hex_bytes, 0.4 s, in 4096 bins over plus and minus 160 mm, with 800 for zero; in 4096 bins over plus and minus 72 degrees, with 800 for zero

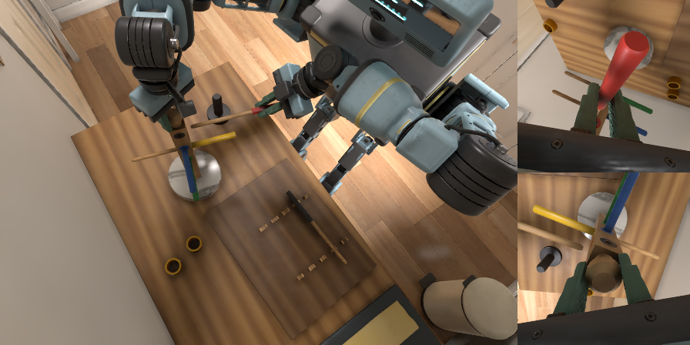R -147 577 347, 0 100 -2, -60 -2 -80, 35. L 44 645 421, -66 75 0, 29 25 -92, 14. Base. Camera 925, 5 93 37, 100 -5 0

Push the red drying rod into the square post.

800800800800800800C4C7D78A7822800800800FFF800800800
